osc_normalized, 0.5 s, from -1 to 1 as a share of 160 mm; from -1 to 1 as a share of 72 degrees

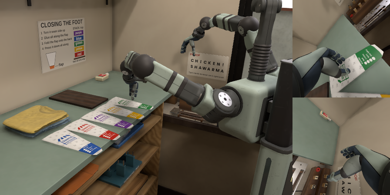R 592 -192 1028, 0 0 -100, 100 0 0, 79, tips 13 -6 104, 18 86 105, 3 86 105, -10 86 102. L 561 218 850, 2 -1 -100, -65 76 -2, 26, tips 12 -20 105, 18 -59 105, 3 -59 105, -11 -60 102. Base. Camera -467 1005 1331, 72 -60 -35, -63 -77 4

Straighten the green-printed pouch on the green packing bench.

[0.000, 0.000, 0.000, 0.000, 0.000, 0.000, -0.98, 0.000, 0.000, 0.000, 0.000, 0.000, 0.000, 0.000, 0.000, 0.000, 0.000, 0.000, 0.000, -0.030, -0.052, -0.224, -0.006, 0.006, 0.050, 0.36, 0.000, 0.000, 0.000, 0.000, 0.000, 0.000, 0.000, 0.000, 0.000, 0.000, 0.000, 0.000, 0.000, 0.000, 0.000]
